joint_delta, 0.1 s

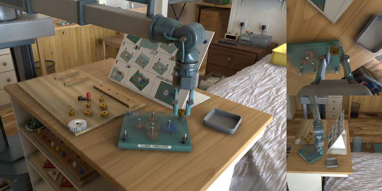R joints -10 85 248 248 0 -85 63, 986 173 58, 0 0 -100, 79 61 0, 25. Torso joints 675. Base. Camera 1342 -390 430, -61 66 -44, 73 69 2

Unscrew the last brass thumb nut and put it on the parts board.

R500500500500499500135494 B500500500
